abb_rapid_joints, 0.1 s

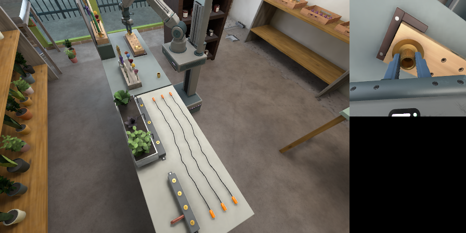R joints 45 46 -20 85 19 52 77, 368 -499 77, 0 0 -100, -52 85 0, 28. Torso joints 549. Base. Camera 712 1116 873, -28 -48 -83, -88 47 4
MoveAbsJ [45.3,46.0,-20.2,85.5,18.5,51.8,77.2], vmax, fine, tool0;
g_MoveTo 28.2;
Set_torso [549.2];
Set_base [0.0,0.0,0.0];

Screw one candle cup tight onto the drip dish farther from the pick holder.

MoveAbsJ [40.2,47.8,-28.2,85.1,25.3,53.8,104.3], vmax, fine, tool0;
g_MoveTo 23.2;
